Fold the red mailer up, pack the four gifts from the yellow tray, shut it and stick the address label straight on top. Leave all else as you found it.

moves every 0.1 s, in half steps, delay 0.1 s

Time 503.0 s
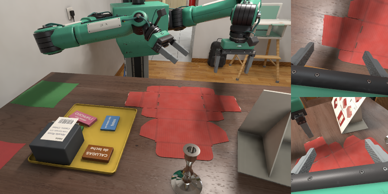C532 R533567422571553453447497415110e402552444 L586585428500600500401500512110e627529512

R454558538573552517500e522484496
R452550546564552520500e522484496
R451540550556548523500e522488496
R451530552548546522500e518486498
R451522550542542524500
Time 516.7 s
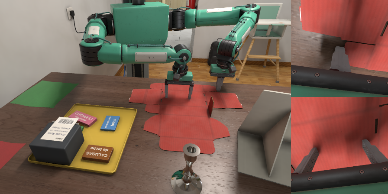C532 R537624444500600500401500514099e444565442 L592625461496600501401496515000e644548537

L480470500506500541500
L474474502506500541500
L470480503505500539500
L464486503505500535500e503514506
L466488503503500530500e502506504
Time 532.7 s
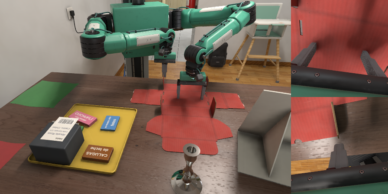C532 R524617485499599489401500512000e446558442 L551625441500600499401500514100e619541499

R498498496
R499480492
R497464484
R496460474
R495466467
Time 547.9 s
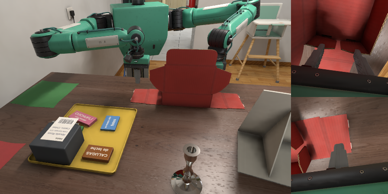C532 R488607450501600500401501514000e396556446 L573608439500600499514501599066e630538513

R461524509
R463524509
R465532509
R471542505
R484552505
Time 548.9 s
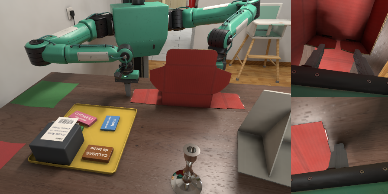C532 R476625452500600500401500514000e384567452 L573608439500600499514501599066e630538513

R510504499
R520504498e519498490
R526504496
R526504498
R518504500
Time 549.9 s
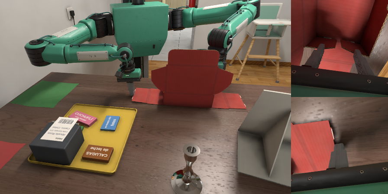C532 R482623452513599498402513514000e383567452 L573608439500600499514501599066e630538513

R510478501495500465500
R514478499495500465500
R518480500495500465500
R518480498495500465500
R522482498495500465500
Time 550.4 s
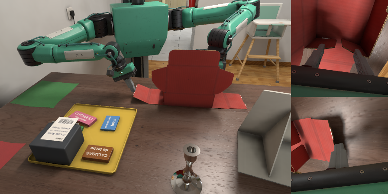C532 R484617451543590494411544513000e369571461 L573608439500600499514501599066e630538513

R526484498495500465500
R532484497495500465500e478514520
R532486497495500469500
R522492498498500480500
R512500501
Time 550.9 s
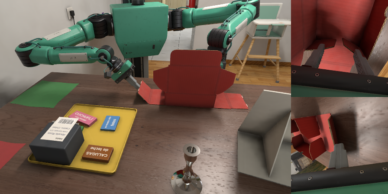C532 R490613450568573490428568510000e361574468 L573608439500600499514501599066e630539513

hold
hold
hold
hold
R502498500 L504514504
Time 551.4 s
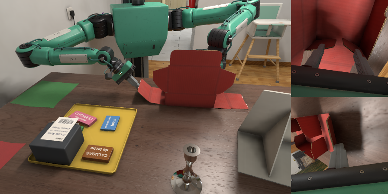C532 R491613450569572490429570510000e361575469 L573608439500600499514501599066e630539513

R508496499498500498500
R522490498499500494500
R536486497499500488500
R543484496499500486500
R534488497499500490500
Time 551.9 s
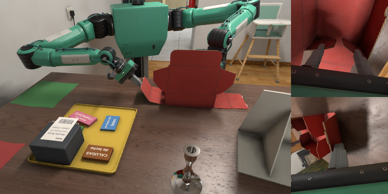C532 R496611450573567490433574510000e363577467 L573608439500600499514501599066e630539513

R520492500499500494500
hold
hold
hold
R514504503501500510540
R526506506502500518540
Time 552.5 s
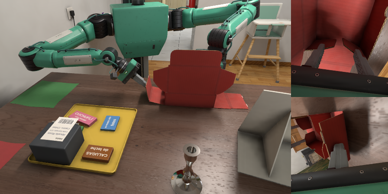C532 R499610449576564489436577509000e366578465 L573608439500600499514501599066e630539513

R540498504501500512540
R544490498500500504526
R545486496
R547486496e547490470
R547488496e549492472
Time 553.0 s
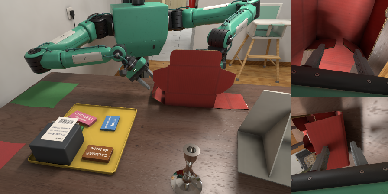C532 R509608449570570490431571510048e378578456 L573608439500600499515501599066e630539513

R547488496
R547494496
R547498494500500502500
R541504496501500510500
R537508495502500518500
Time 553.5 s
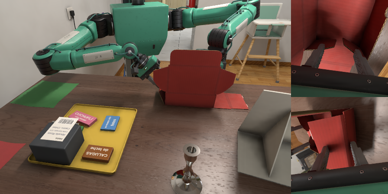C532 R522606447570571490430571510049e391577450 L573608439500600499515501599066e630538513

R524510496504500526500
R510512499505500533500
R504512500505500535500
R504512500505500535500e562462483
R504512500505500537500e566462486
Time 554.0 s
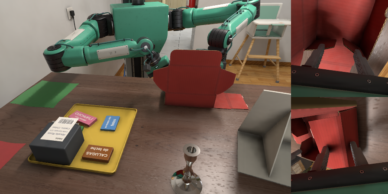C532 R527609447550586493415551512048e407570443 L573608439500600499514501599066e630538513

R504512500505500537500e569464488 Le500510498
R504514500505500537500
R502514500505500537500
R502514500505500537500
R502516500503500534500
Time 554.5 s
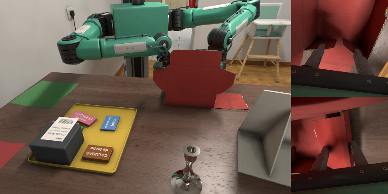C532 R528612447518598497403518514048e425561441 L573608439500600499514501599066e630539513

R500516496490500523500
R499516490475500514500
R499518488465500507500
R497516488463500505500
R495514490463498505500e522476504
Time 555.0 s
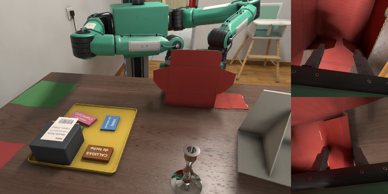C532 R528616445497598483401500514050e438556441 L573608439500600499514501599066e630538513

R493510489463500505500
R491508489466500503500
R491508491468500503500
R494504495480500504500
hold
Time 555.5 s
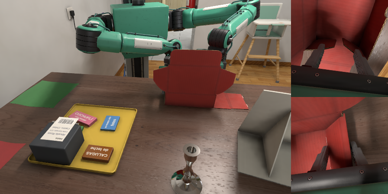C532 R526619442494587452401501514048e443551442 L573608439500600499514501599065e630539513

hold
R498500500500500500500
R496500500500500500460
R484500501500500500460
R474498502500502500460
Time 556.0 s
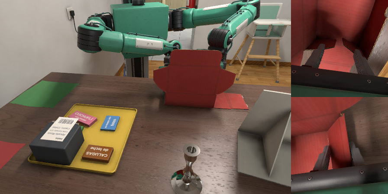C532 R526619442493586449401500514033e444550442 L573608439500600499514501599065e630539513

R480498502500502500490
R488498501502500504490
R494498501502500504491
R494498501500502504492
R496500500500500502493
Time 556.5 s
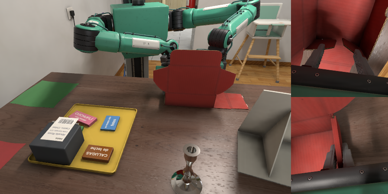C532 R523618442494586449401501514012e440550442 L573608439500600499514501599066e630539513

R498500500500500502494
R500500500502500502495
R500500500500500500495
hold
hold
R500508500500500500506
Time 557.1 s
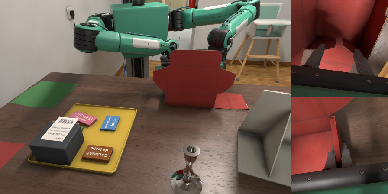C532 R522618442493586449401500514009e441550442 L573608439500600499514501599066e630539513

R500516500
R500522500
R500526500
R500530500e508512501
R500528500
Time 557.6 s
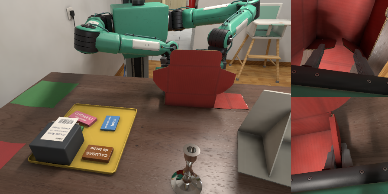C532 R522620442493586449401500514009e441552442 L573608439500600499514501599065e630539513

R500520500
R500518500500500500506
hold
hold
hold
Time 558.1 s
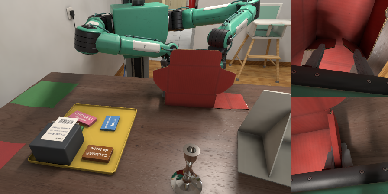C532 R523622442493586450401500514009e441552442 L573608439500600499514501599065e630539513

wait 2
L500502502502500500460
L502490502500500500460
L517476508494500501460
L537466515490498501462
L539472512492486501500
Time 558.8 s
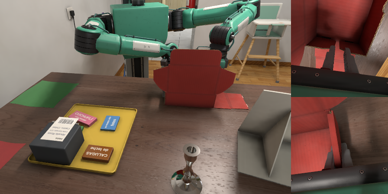C532 R523622442493587450401500514009e441552442 L576605440499600497514503599011e631539515

L532482503496470502500e514492523
L523490494500454502500e503492506
L521494492502442500500e498490500
L521496490502440500500
L521494488502440502500
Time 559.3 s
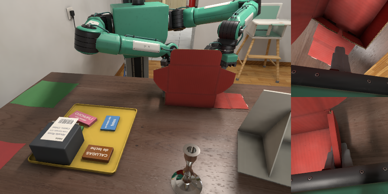C532 R523622442493587450401500514009e441552442 L584601440500600494475506597000e635537521

L519496490504440502500
L519496490504440502500e495494493
L519496490502440500500e495494493
L521496490502440500500e496494496
L521498490502440502500e496496496
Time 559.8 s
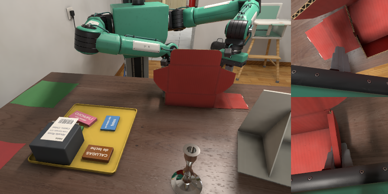C532 R523622442493587450401500514009e441552442 L590600437501600497426503567000e634535521

L521498490502440502500e496498496
L529502489504444502500e496498496
L535508489502452502500e500504498
L539514491502466500500
L541520494502478500500
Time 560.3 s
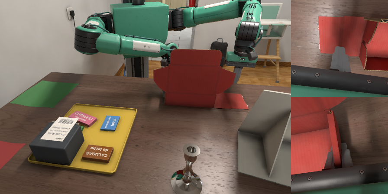C532 R523622442493587450401500514009e441552442 L598601434500600499402500522000e634535520

L539522493500490500500
L539524495
L538524497
L539522495
L539524495
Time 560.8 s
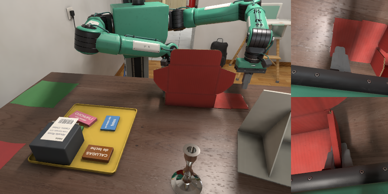C532 R523622442493587450401500514009e441552442 L609608433500600500401500515000e636539522

L539526495e502510500
L536532497
L530540497500498500500
L518552498
L506558501
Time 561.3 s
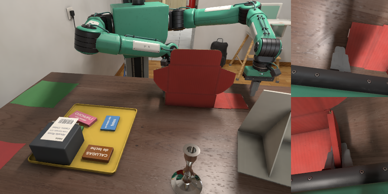C532 R523622442493587450401500514009e441552442 L619618432499600500401499515000e637543522

L500544500
L498524500
hold
hold
L490502503
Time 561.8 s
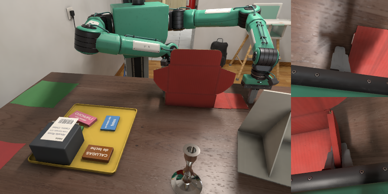C532 R523622442493587450401500514009e441552442 L619626432500600500401500515000e637548521

L481502506e496492496
L475502508
L473502506
L484502503
L490500501500500504500
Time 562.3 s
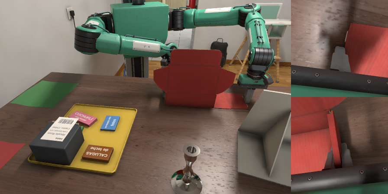C532 R523622442493587450401500514009e441552442 L616626433501600500401501514000e637546521

L488490501503500516500
L488480501503500528500
L486474501505502535500
L486476501505502535500
L482478502505500535500
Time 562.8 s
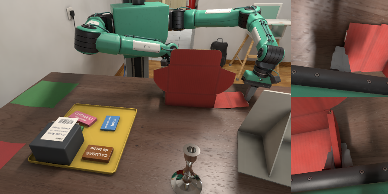C532 R523622442493587450401500514009e441552442 L615622433481598503403481515000e638548522

L480478502505500535500
L478480502505500535500
L476482502505500535500
L474482504505500535500e497518492
L472484503505500535500e495518488
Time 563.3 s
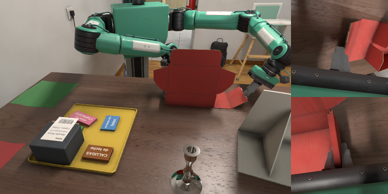C532 R523622442493587450401500514009e441552442 L611617433452587507414451513000e638554522

L468482503505500535500
L468484503505500533500
L480488502502500520500
hold
hold
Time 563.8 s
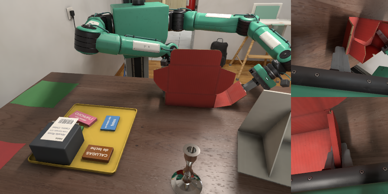C532 R523622442493587450401500514009e441552442 L605613434431572510429431511000e638558521

hold
L479494510500500502540
L458488516502500504540
L452484516502498502540
L451486512500500500519
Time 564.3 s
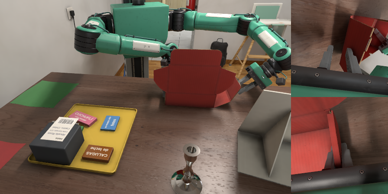C532 R523622442493587450401500514009e441552442 L600612436430571510430429510040e639558523

L451484510e500488500
L451484508
L453486508
L453488508
L453490508
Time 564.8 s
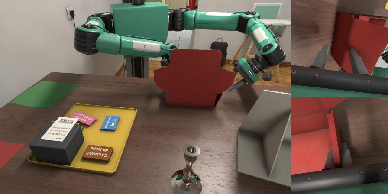C532 R523622442493587450401500514009e441552442 L587608438430571510430430510048e640556525

L451492508
L451498508500500498500
L453502506499500492500e493488487
L463506505498500480500e491472487
L478510504497500470500
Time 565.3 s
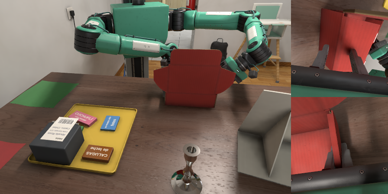C532 R523622442493587450401500514009e441552442 L575607440434575509426433511047e639554524

L490512503495500465500
L494514501493500463500
L496514502495500461500
L496514502495500461500
L496514502495500461500
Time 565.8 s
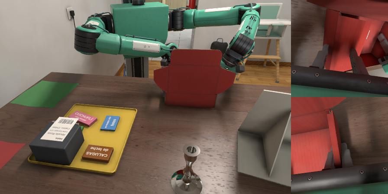C532 R523622442493587450401500514009e441552442 L573610440462593505408462513048e636545520

L498514500495500463500e474462472
L498516500495500463500
L498516500493500465500
L498516498484500474500
L499518494473500488500
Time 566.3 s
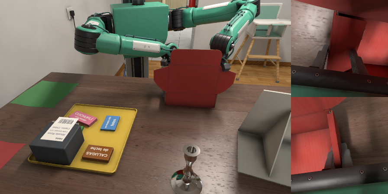C532 R523622442493587450401500514009e441552442 L572614440495600499401495514048e630536514

L499516490466500499500
L499516488464500503500
L501514488463498505500e521512530
L501512488463500507500
L503508486463500507500
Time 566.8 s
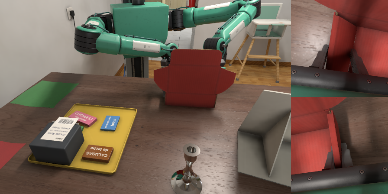C532 R523622442493587450401500514009e441552442 L572618437496594467401500514048e634538520

L505508488467500505500
L503504494480500502500
L500502498492500501500
hold
hold
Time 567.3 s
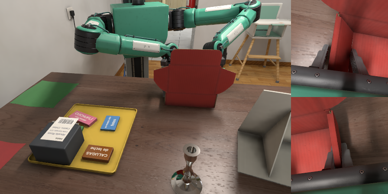C532 R523622442493587451401500514009e441552442 L573619435492585449401500514048e639543527

L510498497500500500460
L520498496500500500460
L516496497500500498460
L508494499500498498473
R494514497496502502500
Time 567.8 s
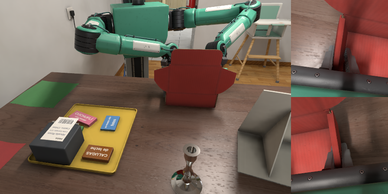C532 R523623442494587450401501514009e441552442 L575619435492586449401499514022e640543528

hold
hold
hold
hold
hold
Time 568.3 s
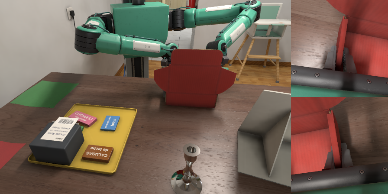C532 R523623442494587451401501514009e441552442 L576619434492586449401499514015e640543529

hold
hold
L496494500
L496490500
hold
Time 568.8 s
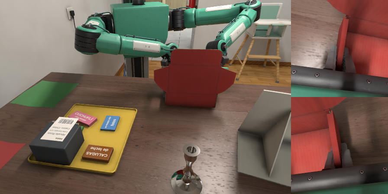C532 R523623442494587450401501514009e441552442 L576618434493586449401500514013e640543529

hold
hold
hold
L494506501500500502497
L492516501
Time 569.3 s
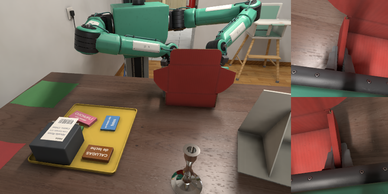C532 R523623442494587450401501514009e441552442 L577618434494586449401501514010e640542529

L492520501
L492528501502500500506
L492536501e495510486
L492538501504502502506e495510486
hold
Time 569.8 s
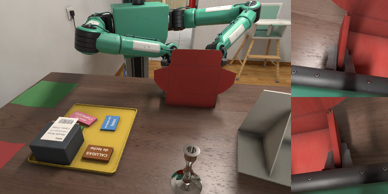C532 R523623442493587451401501514009e441552442 L577622434494585448401501514012e640544528

L492520501500500502500
hold
L492518501
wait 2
L492508501500500502490
L492496501
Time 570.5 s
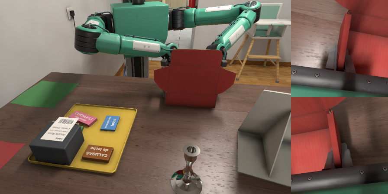C532 R523623442493587451401501514009e441552442 L576622434493586449401501514011e640544527

L492486501
L492476501
L490476501
R496514498 L492482501
L492488501
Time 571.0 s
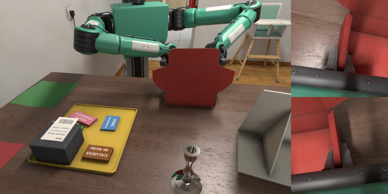C532 R523623442495587450401502514010e440552441 L576620434496586449401503513010e639543527

hold
hold
L492498501499502508506
L492506501
L492512501
L492514501
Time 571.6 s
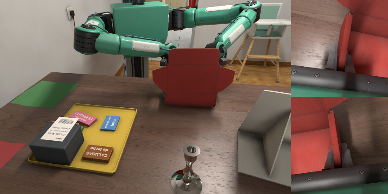C532 R523623442494587450401501514010e440552441 L576621434495586449401502513010e640544527

L492514501e498504496
L492516501
hold
L492516503
hold
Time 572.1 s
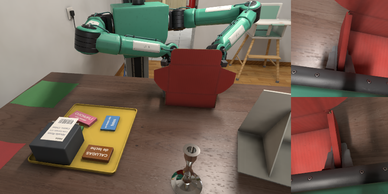C532 R523623442493587451401501514009e441552442 L577623434494586449401501513010e639544527

hold
R496508498496500502490 L492510501500502502490
R496502496 L492502501
R496496496 L492496501
R496490496496498500500 L492490501
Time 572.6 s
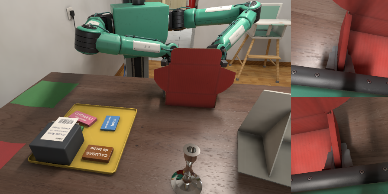C532 R523623442493587451401500514009e441552442 L577623434494586449401501514010e640544527

R498490498 L492490503
R500494500 L492492503500500502500
R495498488498494500500 L488496503500492502500
R488498473498486500500 L480498500500482502500
R485498467498484500500 L474498498500478500500
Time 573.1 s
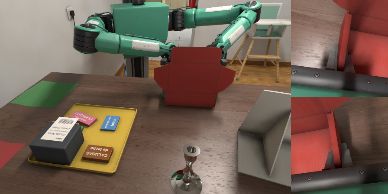C532 R522621440494586449401500511009e439551441 L576622434495585448401501511009e639544527

R487498467498484498500 L474496498502478500500
R489498467500484498500 L474496500502476502500
R489498467498484500500 L474498500500476502500e479494464
R491498467498486500500 L472498497500478502500
R493496469500486500500 L474496498500478500500
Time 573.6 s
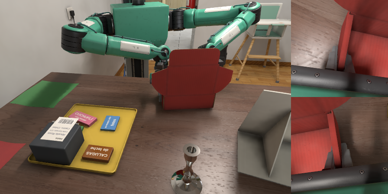C532 R517622430503586449400500494009e428550441 L571622433505585448400500491010e635543520

R493496467498484500500 L472496497500478500500
R493496467498484500500 L472496499500480500500
R493498469500484500500e480498502 L472498499500480500500
R493498469500484500500e482496502 L472498497500480500500
R495496469498484498500e482500502 L472496497500482500500
